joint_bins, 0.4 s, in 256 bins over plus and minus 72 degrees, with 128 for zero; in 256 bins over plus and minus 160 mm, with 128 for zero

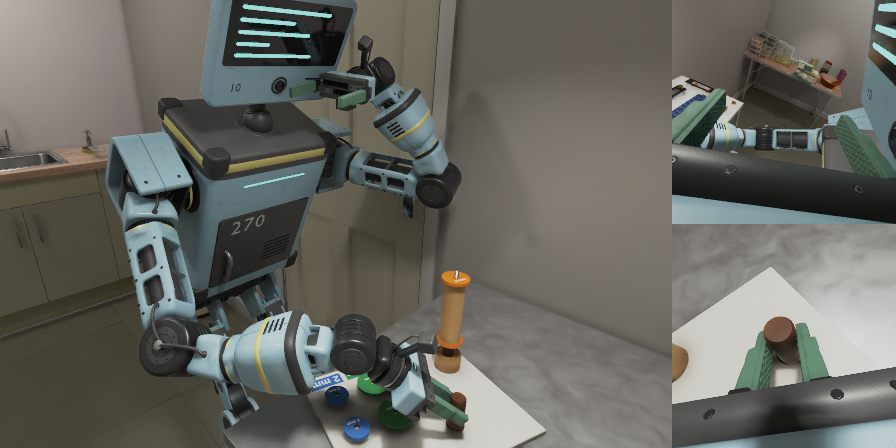R joints 71 17 -45 79 -134 49 -4, 681 -41 59, 60 55 -59, 67 -74 0, 25. L joints 103 18 -18 135 -93 75 38, 303 11 533, 15 -98 -14, -98 -17 13, 110. Torso joints 415. Base. Camera 915 -541 580, -67 65 -35, 70 71 -1

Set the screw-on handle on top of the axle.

134 127 129 142 123 144 142 46 128 128 128 128 128 128 128 255 128 128 128 128
